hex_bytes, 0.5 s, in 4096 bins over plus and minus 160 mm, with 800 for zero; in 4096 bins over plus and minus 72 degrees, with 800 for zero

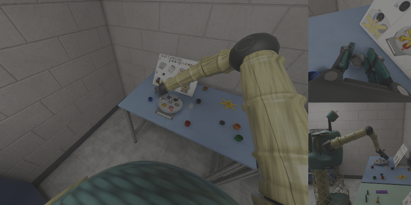R 40 620 769, -14 67 73, 98 0 19, 38. Camera 1466, 0 71 70, 100 0 0

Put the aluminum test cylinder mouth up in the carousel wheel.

93B9223D58527E07ACC55
